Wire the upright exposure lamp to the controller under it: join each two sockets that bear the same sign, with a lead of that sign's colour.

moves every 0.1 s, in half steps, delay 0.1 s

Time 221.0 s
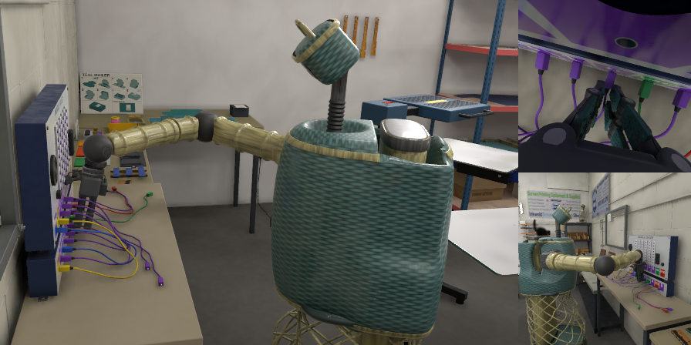C517 R374659613482597483477512596011e455603720

R505502502
hold
R504500503
hold
R502498499
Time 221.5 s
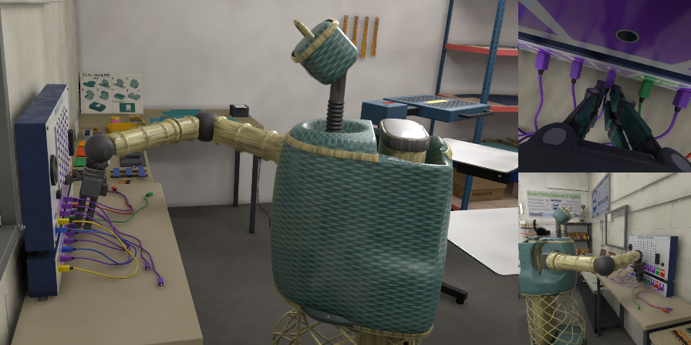C517 R374659613481597483476512596011e456603721

hold
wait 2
R500498500
hold
hold
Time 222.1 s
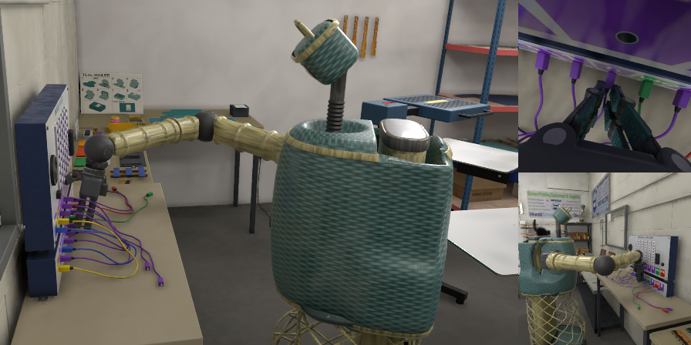C517 R374659613481597483476512596011e456603720

hold
R500500500500500500500
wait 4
R500500500500500500512
hold
hold
hold
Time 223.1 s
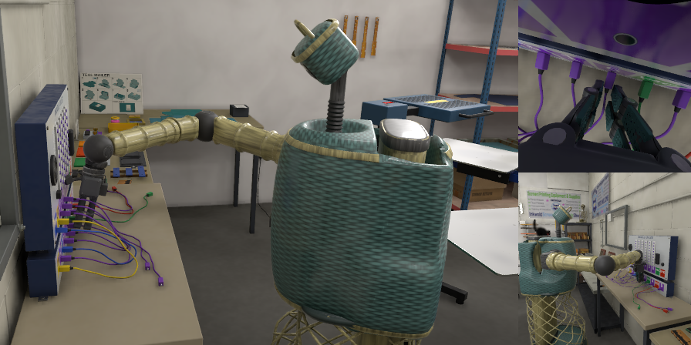C517 R374659614482597483476512596024e456603720

hold
hold
R507488501501502502500
R513470502
R521442505e513472511
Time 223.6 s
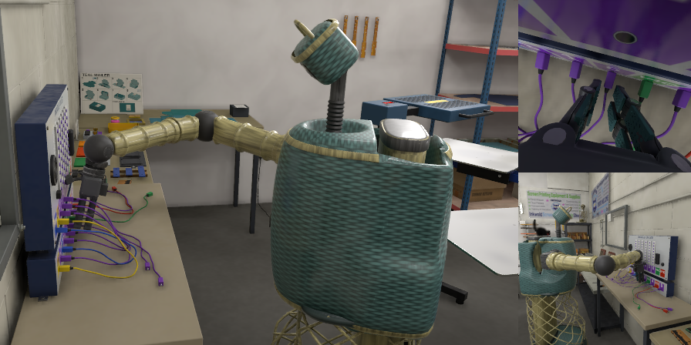C517 R374658614481597483477512597024e457601721

R525418505e513468511
R531398506e515458510
R536386504500496500500e519442510
R553400485502482499500e514452504
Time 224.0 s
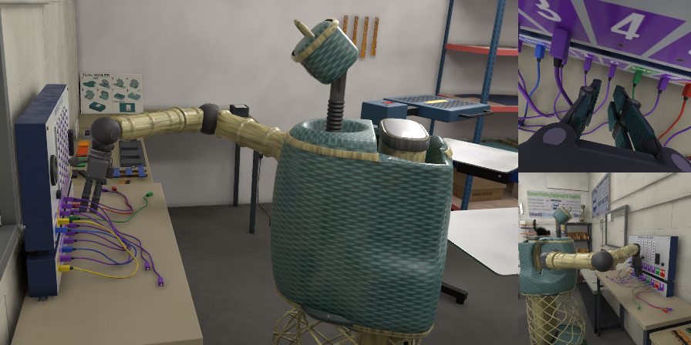C517 R379642615480597484477512597024e459595723

R569420463504466498500e504462495
R581456439505450497500e492476486
R590486423507436496500e480490475
R594500414508430498500e470500464
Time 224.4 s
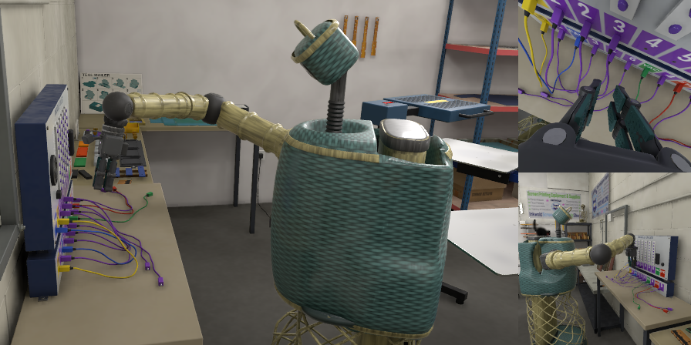C517 R393626608484597482456510589024e460587723

R593502410507428501500e464504458
R590510409507430501500e459504449
R588518410507432501500e457508444
R583536413505434502500e456514439
